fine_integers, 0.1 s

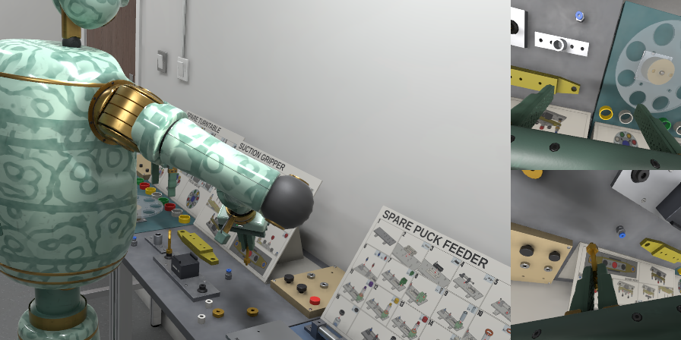R 401 -183 132, 46 28 -85, -51 86 0, 7. L 436 241 147, 0 0 -100, 18 98 0, 110. Base. Camera -520 -1181 741, 65 70 -30, 75 -66 7
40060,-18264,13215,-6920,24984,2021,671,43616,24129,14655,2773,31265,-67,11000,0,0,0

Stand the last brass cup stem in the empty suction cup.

34801,-15642,11675,-6700,25039,1959,0,43628,24151,14646,2774,31261,-60,11000,-1,0,-1
